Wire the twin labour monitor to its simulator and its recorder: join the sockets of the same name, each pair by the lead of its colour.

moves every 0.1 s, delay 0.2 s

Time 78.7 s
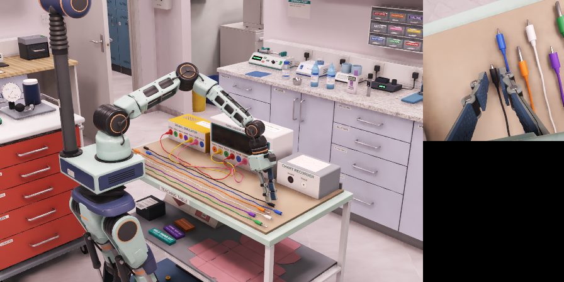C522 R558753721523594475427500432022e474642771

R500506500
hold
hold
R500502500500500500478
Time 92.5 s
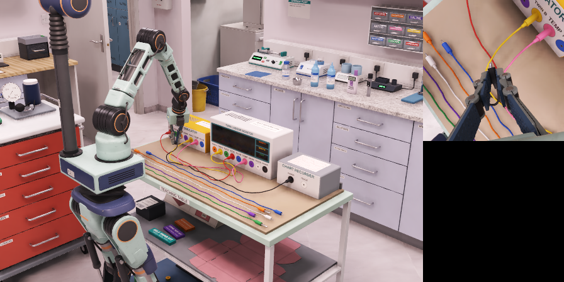C522 R462738838491594534597501525012e441601768

R555500460500526499500
R555501459500526500500
R553501460499526500500
R554501459499526500500
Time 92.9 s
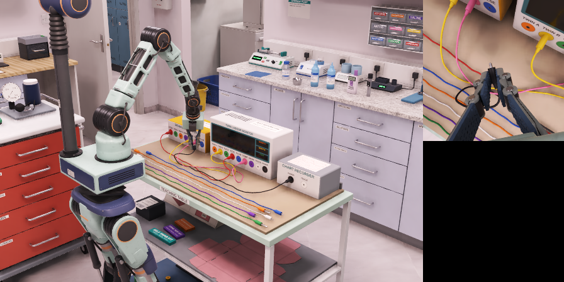C522 R485737821505594535599500485012e448599759

R555500459500525499500e508503496
R554500460500523499500e509505497
R554500460500522499500e512507498
R554500459500520500500e514509498
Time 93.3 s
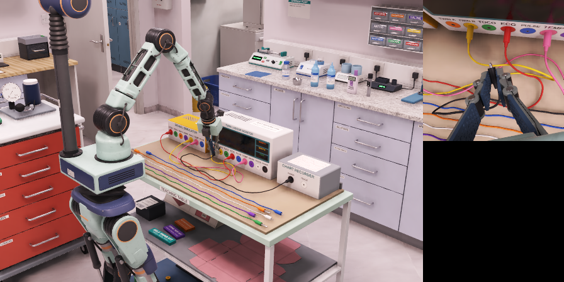C522 R512738801519594530584501446012e452601756

R554500460500516500500e518512497
R555503462499510499500e524516493
R553507466499504499500e529521491
R547514478e529526494
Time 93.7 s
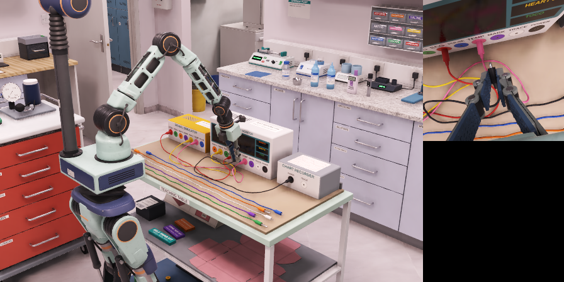C522 R532738785524594525570501428012e460606755

R537520491e526528499
R523520502
R512515506
R504507506
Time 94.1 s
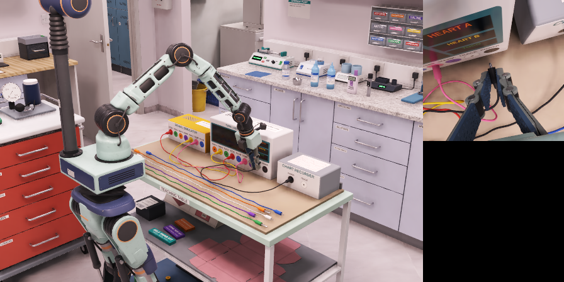C522 R550745777525594524569500427012e471617754

R500502503
hold
hold
hold
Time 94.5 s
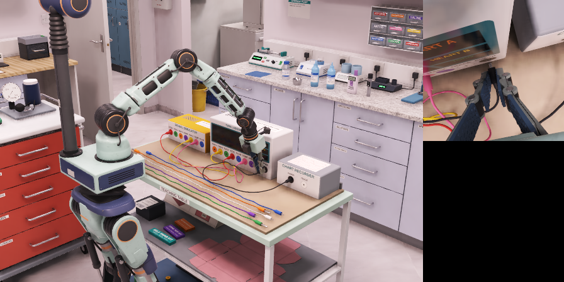C522 R552748779526594524569500427012e472619755

R501500502
R502500504500501501500
R502500504
R503500503
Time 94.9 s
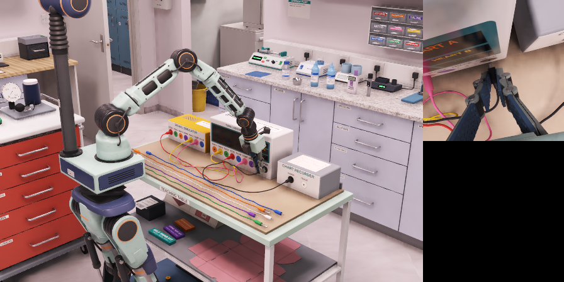C522 R553748779525594524568500427012e472620755

R503500502
R503500503
R504500503
R505500504
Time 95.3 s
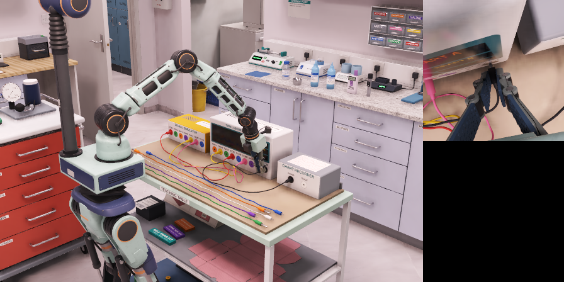C522 R553748780525594524568501427012e472621756

R506500505
R507499506
R508499507
R509499509501500498500
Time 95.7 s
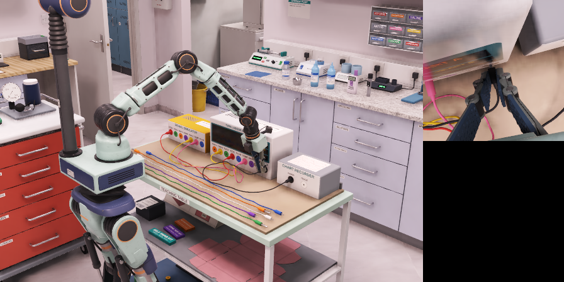C522 R554748781524594523568501427012e473622757

R510499510
R512498511
R511498510
R512498511
